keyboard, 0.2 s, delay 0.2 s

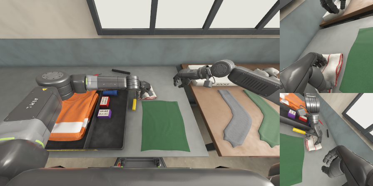R 237 434 387, -11 99 9, -81 -14 57, 10, tips 15 34 124, 21 59 125, 4 59 126, -13 60 122, -28 62 109. L 36 543 400, 1 100 1, -59 1 -81, 61, tips 15 -9 124, 21 -85 125, 4 -85 125, -13 -86 122, -28 -87 109. Base. Head 0 50. Camera 561, 0 80 60, 100 0 0

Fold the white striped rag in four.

L> z10
